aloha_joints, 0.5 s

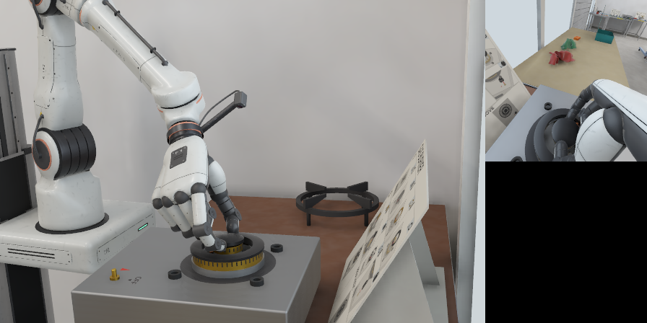R joints 18 -1 127 -63 34 109, 566 -238 139, 41 6 -91, 8 -100 -3, 28, tips 24 34 158, 23 101 160, 9 64 89, -14 61 80, -31 59 73. Torso joints 439. Base. Camera 950 -1118 514, -36 90 -24, 93 36 -4
[0.321, -0.009, 2.213, -1.099, 0.599, 1.909, 0.20, 0.024, 0.034, 0.158, 0.023, 0.101, 0.160, 0.009, 0.064, 0.089, -0.014, 0.061, 0.080, -0.031, 0.059, 0.073, 0.439, 0.000, 0.000, 0.000]

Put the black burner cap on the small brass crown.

[0.319, -0.007, 2.215, -1.110, 0.600, 1.921, 0.22, 0.024, 0.031, 0.162, 0.022, 0.103, 0.165, 0.009, 0.064, 0.089, -0.015, 0.061, 0.079, -0.031, 0.059, 0.073, 0.439, 0.000, 0.000, 0.000]
